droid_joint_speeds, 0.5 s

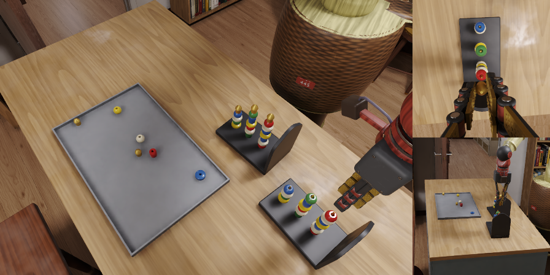R joints -18 22 27 78 0 54 -52, 639 196 213, -1 -1 -100, -94 34 0, 15. Torso joints 293. Base. Camera 920 93 668, -46 -31 -83, -55 84 0

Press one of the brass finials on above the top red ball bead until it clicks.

[0.00, 0.04, 0.03, -0.01, 0.00, -0.06, 0.00, 1.00, 0.000, 0.000, 0.000, 0.000]
